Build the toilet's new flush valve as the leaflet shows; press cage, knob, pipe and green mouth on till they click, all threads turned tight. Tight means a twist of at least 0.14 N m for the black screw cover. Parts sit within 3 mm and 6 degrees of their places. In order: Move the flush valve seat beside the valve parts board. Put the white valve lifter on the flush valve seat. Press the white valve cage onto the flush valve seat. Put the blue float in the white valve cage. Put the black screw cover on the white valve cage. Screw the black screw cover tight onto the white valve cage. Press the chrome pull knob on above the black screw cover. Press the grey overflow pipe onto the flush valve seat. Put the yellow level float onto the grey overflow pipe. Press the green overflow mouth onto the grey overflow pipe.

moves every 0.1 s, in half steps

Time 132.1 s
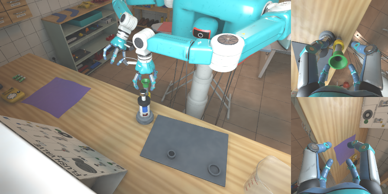C544 R453621453453579459413450502055t500465623i535500623m500534623r466500623e461568544 L498628411500600500442500582080t500547623i546500624m500453623r454500623e561569376

L506472498
L513446494499502503500
L535434477495502515500
L559434462491500530500
L579444449487498539500
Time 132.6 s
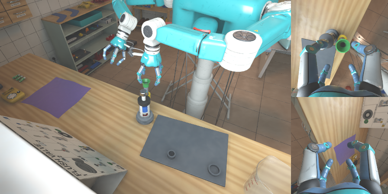C544 R453621453454579459413450502055t500465623i535500623m500534623r466500623e461568544 L504615406488599496443496582080t500547623i546500624m500453623r453500623e569562364

L587454443486500540500
L588460445486502540500
L587462446487500539500
L570468457490500533500
L551476469491500523500
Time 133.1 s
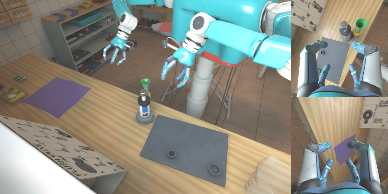C544 R453621453453579459413450502055t500465623i535500623m500534623r466500623e461568544 L525604390452587485446484583080t500547623i546500624m500453623r453500623e599558345

L528486484496500512500
hold
hold
hold
hold
